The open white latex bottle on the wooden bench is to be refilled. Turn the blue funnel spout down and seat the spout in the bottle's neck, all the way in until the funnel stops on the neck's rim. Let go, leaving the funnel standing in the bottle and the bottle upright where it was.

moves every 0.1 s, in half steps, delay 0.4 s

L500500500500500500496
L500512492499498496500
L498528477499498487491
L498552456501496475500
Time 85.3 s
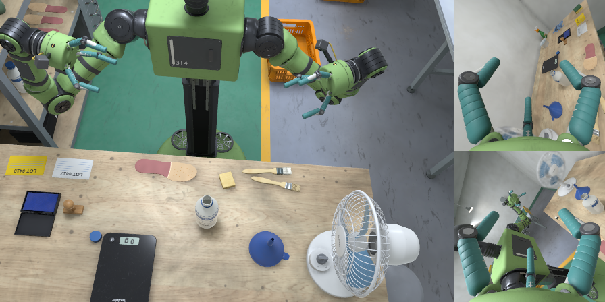C562 R437678397596514474471541413102e381740418 L553690392410512457466543584102e601748443

L496572439501492465496
L497586429501490461500
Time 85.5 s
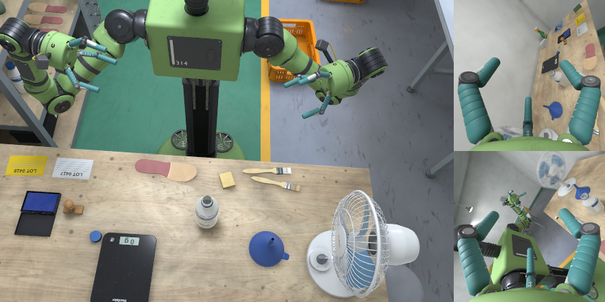C562 R437678397596514474471541413102e381740418 L553690392410512457466543584099e601748443

L496590426501490459495
L498590427501490459500
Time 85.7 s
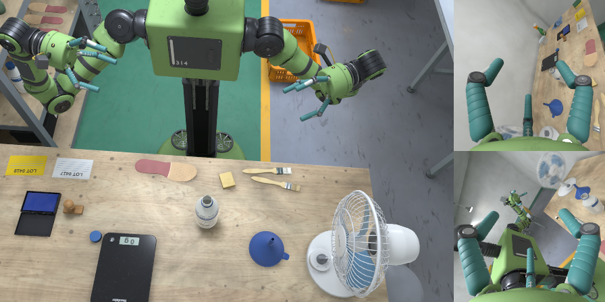C562 R437678397596514474471541413102e381740418 L553693389411516456467545583093e601748444

L498590427499490458496
L498590427499490458500
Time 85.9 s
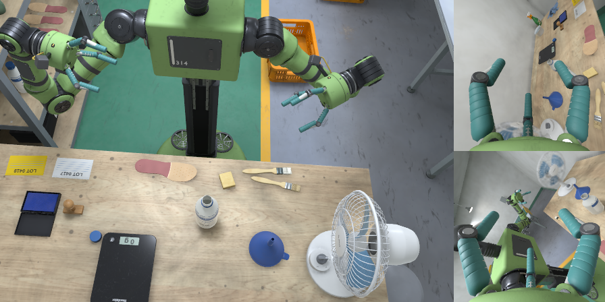C562 R437678397596514474471541414102e381740418 L553701383415526454470548583089e602746444

L498590427499490458496
L498588427501490459500e515462477
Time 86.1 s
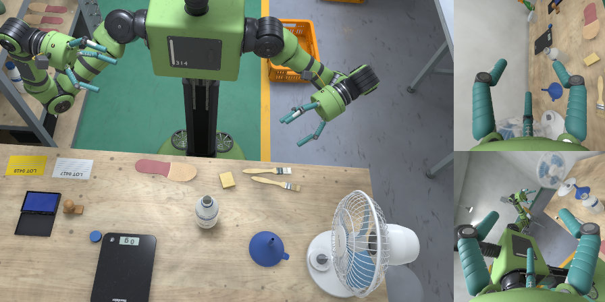C562 R437678397596514474471541414102e381740418 L552709376421538452475551582084e603745444

L498588427499490458495e511464468
L498588427499490458500e504470457
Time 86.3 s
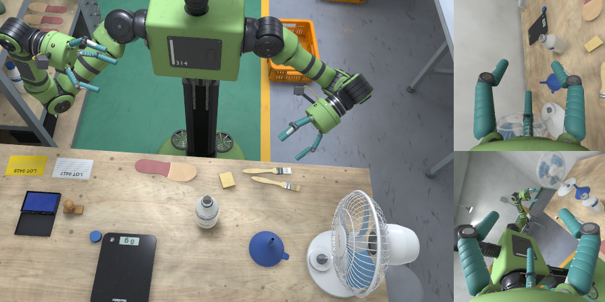C562 R437678397596514474471541414102e381740418 L552718369428548450480555581079e605742444

L499588429499490458496e492488448
L499586429499490458500
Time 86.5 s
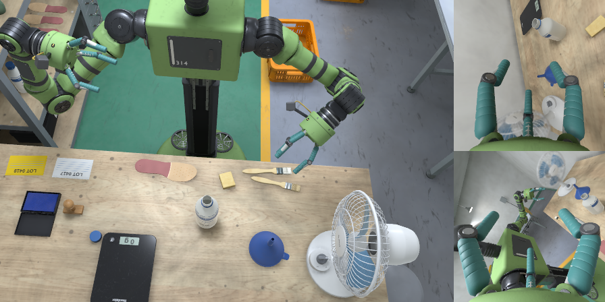C562 R437678397596514474471541414102e381740418 L551726362436557448485557581075e607739443

L497588429499490458496
L497588429499490458500
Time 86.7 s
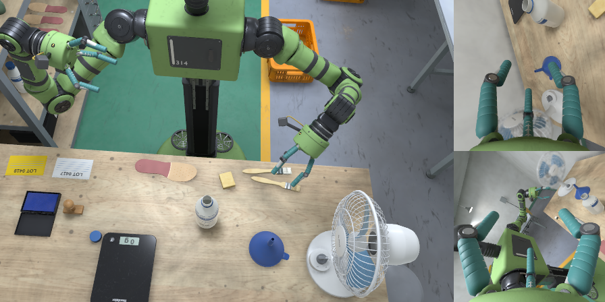C562 R437678397596514474470541414102e381740418 L551735355446565447491558581070e608735440

L495588430499490460496
L494578438499492465500
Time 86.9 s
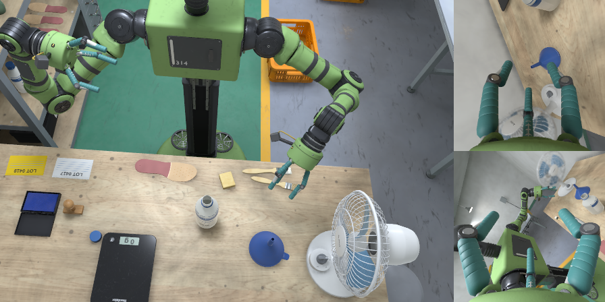C562 R437678397596514474470541414102e381740418 L551743349457572445496559581066e607734435

L494562453500494471500
L498538470499496481500
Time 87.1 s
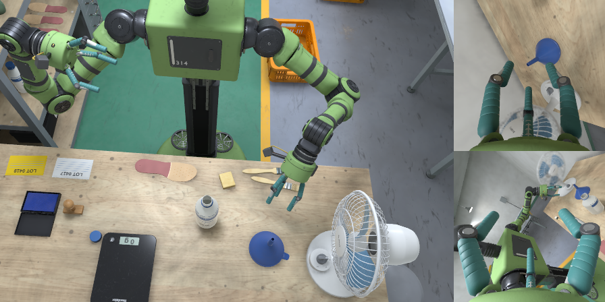C562 R437678397596514474470541414102e381740418 L551752342469577444502559581062e604736429

L499518487
L501504496499498498500
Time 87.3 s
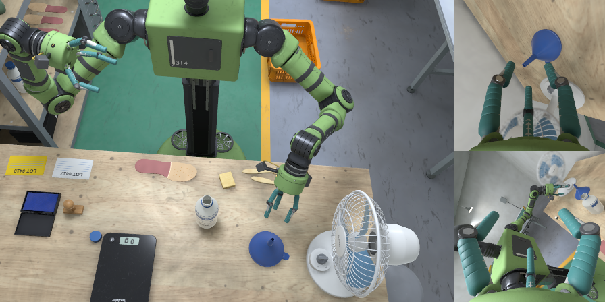C562 R437678397596514474470541414102e381740418 L551760335481580444508559581058e599739423

hold
hold
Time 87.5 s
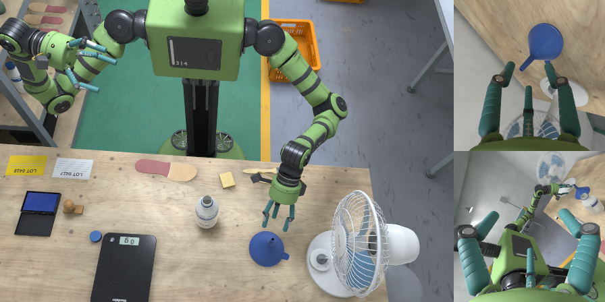C562 R437678397596514474470541414102e381740418 L550766331489582444512557581058e595742418

L498510491
L499524481
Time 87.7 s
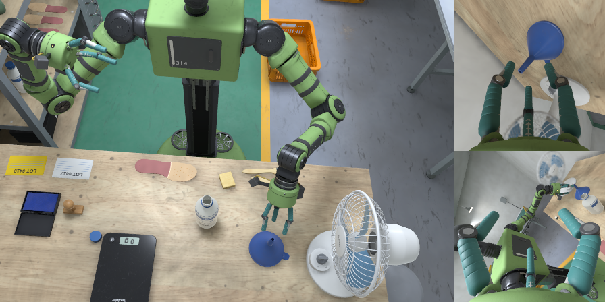C562 R437678397596514474471541414102e381740418 L550767330491582443512558581058e593743417

L498542468
L498550464500500500485
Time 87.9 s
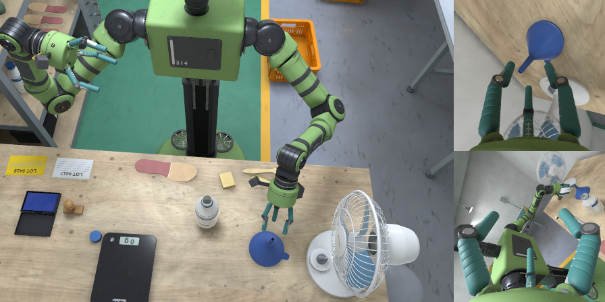C562 R437678397596514474471541413102e381740418 L550767330491582443512558581057e593743417

L497548466
L497536474
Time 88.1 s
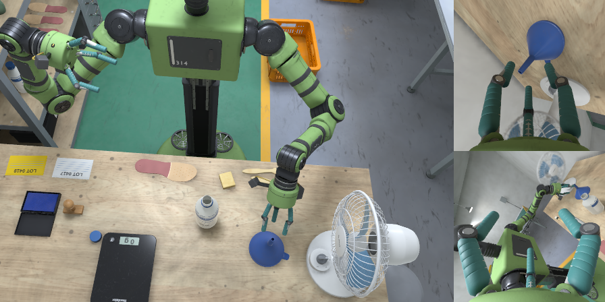C562 R437678397596514474471541413102e381740418 L550768329491582443512558581057e593743417

L499520487
L499506496
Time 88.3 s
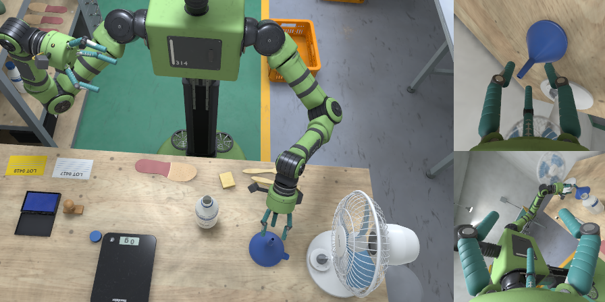C562 R437678397596514474471541414102e381740418 L550772326491582443512558581057e591744416

L500500500
L500500500500500500460
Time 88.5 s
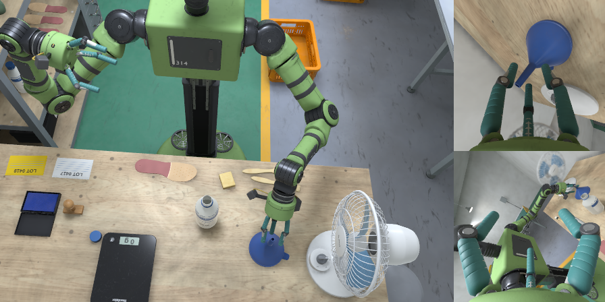C562 R437678397596514474471541414102e381740418 L550777323491582443512557581042e589746415

L500500500500500500460
L500500500500500500468
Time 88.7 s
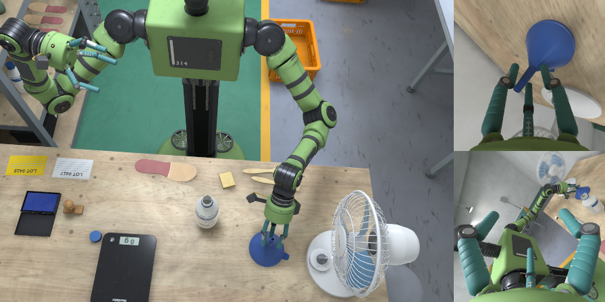C562 R437678397596514474471541414102e381740418 L550779322491582443512558581042e588747414

hold
hold
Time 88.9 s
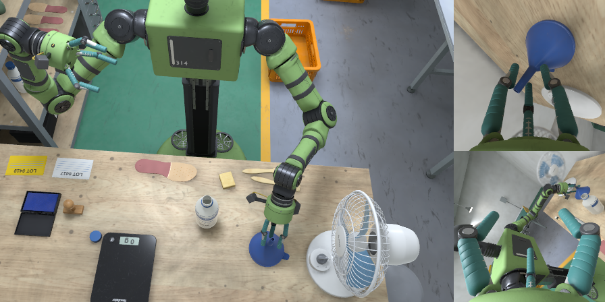C562 R437678397596514474471541413102e381740418 L550779322491582443512558581040e588747414

hold
R508508494498500501496 L500484500498498506500
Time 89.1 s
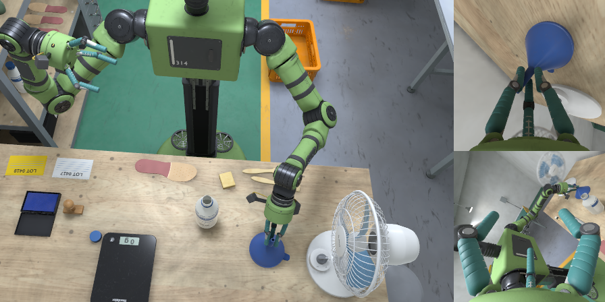C562 R437678397596514474471541413102e381740418 L550779322491582443512558581020e588747414

R518516486495500503492 L498470501501498513500
R531526478493500504500 L496456501499498525500
R539532471490502506497 L493454502501496535500
R542536470488502505500 L493454504501496542500
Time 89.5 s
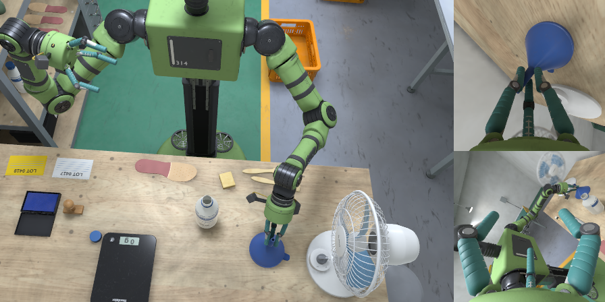C562 R437678397596514474471541413102e381740418 L550779322491582443512558581020e588747414

R542536470488502505496 L490454507500496544500
R542536470490502507500 L489454509500496544500e516496517
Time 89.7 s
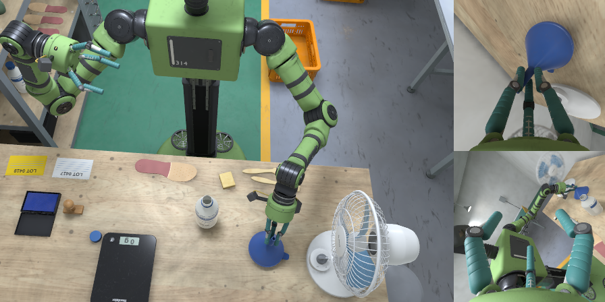C562 R439680396595515474470539413094e381741418 L549775322488581443508558581020e588747414

R542538468490502507497 L485454510500496544500
R542536468488502507500 L485454510502496544500
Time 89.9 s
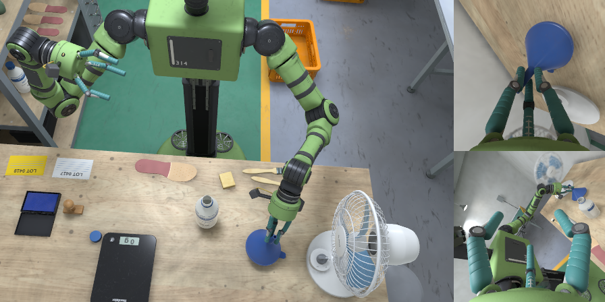C562 R443683393595516473469535412091e384743417 L548771322478579443500559581020e589746415

R542536468488502505496 L484456514502496544500
R540536468488502505500 L484456514500496544500
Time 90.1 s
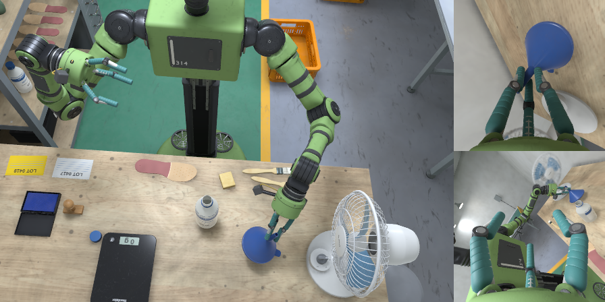C562 R447687390595516472468531410087e386746417 L548766323468575442490558581020e591746417

R542536468490502506497e534526497 L481458516501496542500
R542536470490502507500 L479458517501496542500
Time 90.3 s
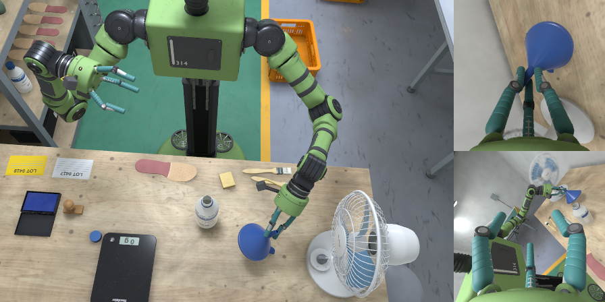C562 R451690387594517471467527410084e389748417 L546762324458570442481556581020e592746419

R542536470490502507496 L478460519500496544500
R542536468488502507500 L478462519500496544500
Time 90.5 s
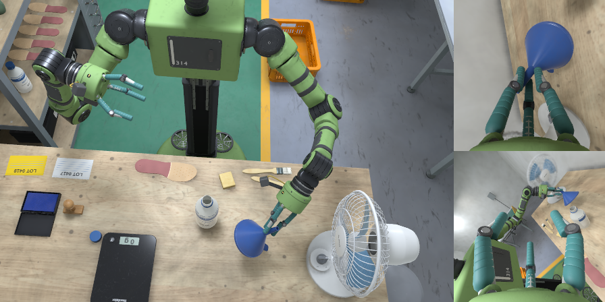C562 R455694384594518470466523409080e391751416 L545758325449564442472551581020e593747420

R542534468488502505497 L478462521500496544500
R542534468488502505500 L478462521500496544500
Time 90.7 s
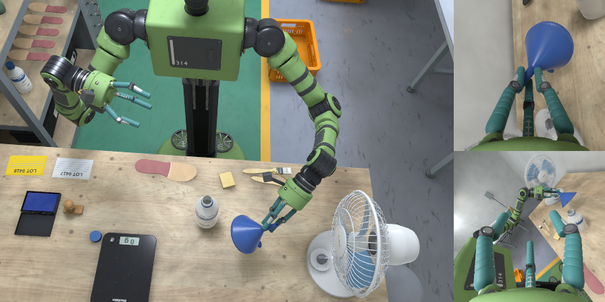C562 R459697381593518469465519408076e394753416 L543753327442556441464547581019e593748422

R544534469490502506496 L475462522500496544500
R544534469490502506500 L475464522500496544500
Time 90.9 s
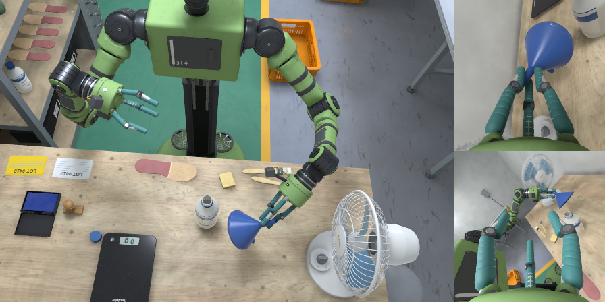C562 R464701378593520468464515408072e397755416 L541750329435548440457541580019e592750425

R543534471488502507497 L475464522501496542500
R543534471488502507500 L475466524501496542500
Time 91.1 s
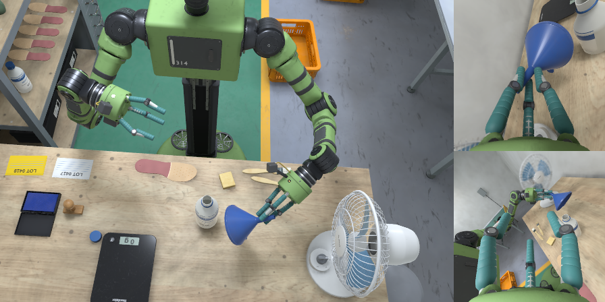C562 R468704375592520466464510407069e400757416 L539746331430538440450534580019e591753427

R544532469488502507497 L474466526500496544500
R544532469490502506500e536514498 L474468526500496544500
